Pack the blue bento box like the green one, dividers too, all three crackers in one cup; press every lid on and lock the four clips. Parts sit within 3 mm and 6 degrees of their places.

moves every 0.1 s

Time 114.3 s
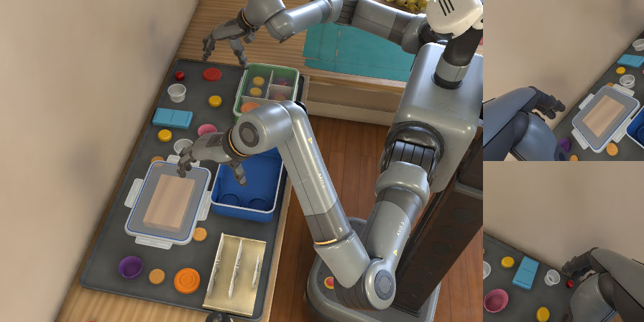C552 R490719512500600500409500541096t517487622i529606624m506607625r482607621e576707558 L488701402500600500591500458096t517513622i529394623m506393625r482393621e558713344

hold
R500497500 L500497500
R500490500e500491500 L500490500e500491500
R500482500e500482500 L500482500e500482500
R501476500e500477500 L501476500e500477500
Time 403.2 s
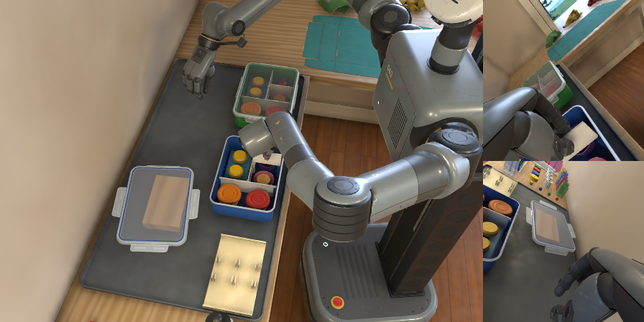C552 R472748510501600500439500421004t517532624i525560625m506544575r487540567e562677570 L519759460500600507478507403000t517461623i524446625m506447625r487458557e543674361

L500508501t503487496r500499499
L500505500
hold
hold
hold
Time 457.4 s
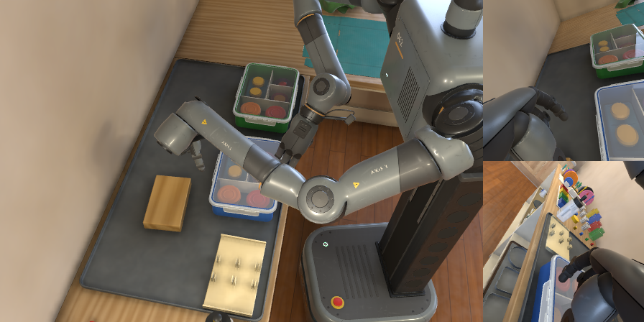C552 R533753452478597506446493416042t516506624i527586625m506544575r487540567e544685555 L471746448523597499533492406043t517494623i527413625m506456574r487460566e541700383

R488488524498509498500e500459511 L496478472499485502500
R492492513499505499500i500502500e484446492 L497488484500492501500t500502500i500498500
R492494511499505499500t500499500e480436481 L497492488499495500500
R492495512500505499500e485441480 L497492488499495500500
R493494513500505499500e492450482 L498491490500495501500
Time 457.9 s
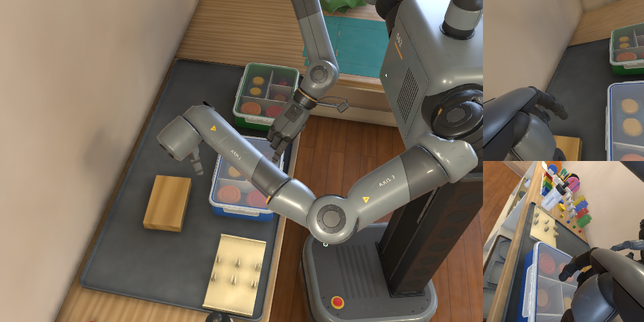C552 R529750459480598506438492422045t517504623i527588625m506544575r487540567e540658552 L470740440521598501546491412046t517497623i527411625m506456574r487460566e545700372

R494493513499505498500e498458483 L499492490499494501500
R493493513499505498500e501462485 L499492490499494501500
R490493516500506499500t500498500i500502500e505467491 L498491487499494501500t500501500i500499500
R491495513500506499500e506480497 L497488483499492501500
R496497506t500499500e504492500 L497489485499493501500
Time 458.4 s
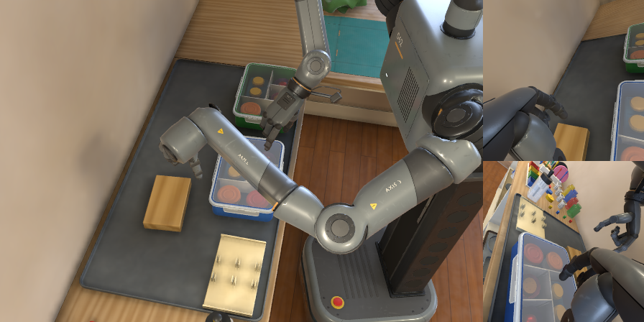C552 R524746467484598506430493429047t517503623i527590625m506544575r487540567e541640547 L469735432519598502558491419047t517497623i528410625m506456574r487460566e547699366

R500499501 L499494493500497501500
hold
L500500501500500500500
hold
L500500500
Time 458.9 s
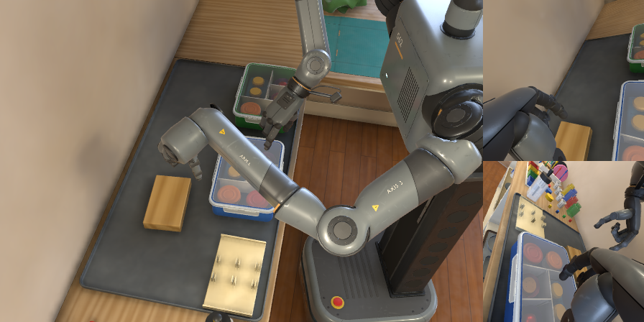C552 R524746467484598507430493429047t517503623i527590625m506544575r487540567e541639547 L468734431518598503559491420047t517497623i528410625m506456574r487460566e548698364

hold
hold
hold
hold
hold
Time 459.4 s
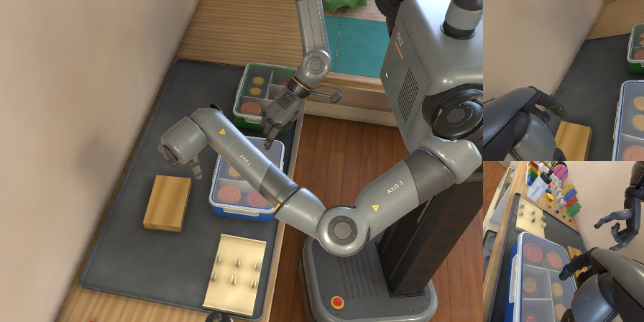C552 R524746467484598507430493429047t517503623i527590625m506544575r487540567e541639547 L468734431518598503559491420047t517497623i528410625m506456574r487460566e548698364

hold
hold
hold
hold
hold
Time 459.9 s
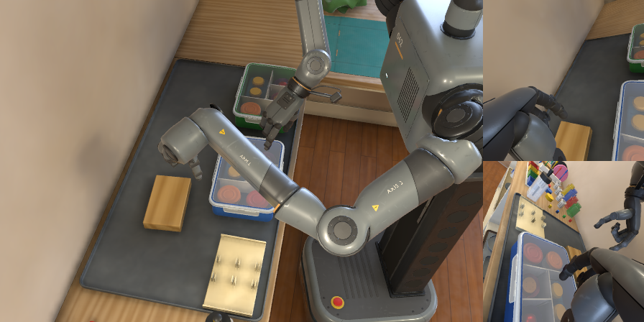C552 R524746467484598507430493429047t517503623i527590625m506544575r487540567e541639547 L468734431518598503559491420047t517497623i528410625m506456574r487460566e548698364

done
